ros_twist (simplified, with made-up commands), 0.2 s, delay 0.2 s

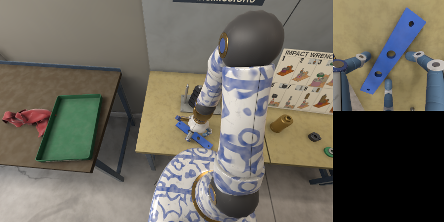R 337 58 708, -1 0 -100, 82 -57 -1, 77, tips 0 -47 146, 40 23 146, -40 23 147. Base. Camera 7 159 1453, 50 6 -86, 12 -99 0

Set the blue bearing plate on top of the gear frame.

twist: {linear: {x: 0.000, y: 0.000, z: 0.000}, angular: {x: 0.00, y: 0.00, z: 0.00}}
gripper: {position: 0.049}
thumb: {thumb_x: 0.000, thumb_y: 0.033, thumb_z: 0.002}
index: {index_x: -0.021, index_y: -0.013, index_z: 0.001}
middle: {middle_x: 0.020, middle_y: -0.011, middle_z: 0.001}
cmd_vel: {linear: {x: 0.000, y: 0.000}, angular: {z: 0.00}}
